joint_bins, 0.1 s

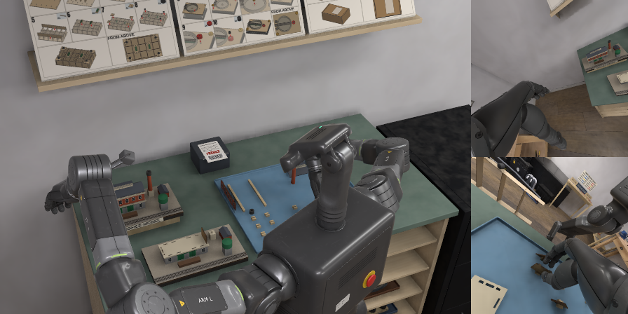R joints 54 66 -72 75 101 -107 -148, 307 -456 46, -7 3 -100, -92 40 7, 14, tips 15 33 125, 24 61 125, 7 61 125, -10 40 66, -21 39 59. L joints 5 119 25 101 112 -76 23, 381 394 501, 0 0 -100, -100 0 0, 96, tips 15 12 123, 21 -106 124, 4 -106 125, -13 -107 122, -28 -104 102. Torso joints 395. Base. Camera -587 888 1454, 56 -57 -60, -71 -71 1

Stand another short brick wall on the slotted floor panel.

127 127 128 127 128 129 127 37 128 128 128 128 128 128 128 128 128 128 128 128 128 128 128 128 128 128 128 128 128 128 255 128 128 128 128 128 128 128 128 128 128 128 128 128 128 128 128 128 128 128
